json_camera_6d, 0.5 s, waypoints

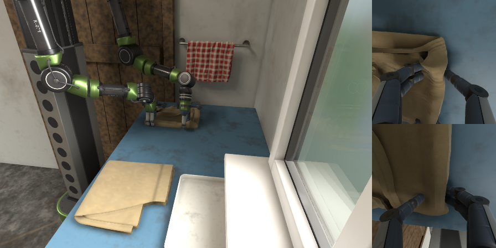R -178 -16 1217, 1 77 64, -14 63 -76, 39, tips 0 -28 145, 12 28 146, -12 29 146. L -3 1 1191, 1 77 64, -14 63 -76, 38, tips 0 27 145, 12 -27 147, -12 -27 147. Base. Camera 597, 2 -88 -48
{"right": {"position": [-0.178, -0.016, 1.217], "rotation": [0.990, 0.080, -0.115, -0.139, 0.631, -0.763], "gripper": 0.039, "thumb": [0.000, -0.028, 0.145], "index": [0.012, 0.028, 0.146], "middle": [-0.012, 0.029, 0.146]}, "left": {"position": [-0.003, 0.001, 1.191], "rotation": [0.990, 0.081, -0.113, -0.139, 0.635, -0.760], "gripper": 0.038, "thumb": [0.000, 0.027, 0.145], "index": [0.012, -0.027, 0.147], "middle": [-0.012, -0.027, 0.147]}, "base": [0.000, 0.000, 0.000]}

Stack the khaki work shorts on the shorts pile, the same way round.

{"right": {"position": [-0.177, -0.019, 1.225], "rotation": [0.990, 0.083, -0.113, -0.139, 0.691, -0.710], "gripper": 0.024, "thumb": [0.000, -0.019, 0.146], "index": [0.012, 0.021, 0.146], "middle": [-0.012, 0.021, 0.146]}, "left": {"position": [-0.001, -0.002, 1.199], "rotation": [0.990, 0.078, -0.115, -0.136, 0.699, -0.702], "gripper": 0.022, "thumb": [0.000, 0.020, 0.145], "index": [0.012, -0.018, 0.147], "middle": [-0.012, -0.019, 0.147]}, "base": [0.000, 0.000, 0.000]}
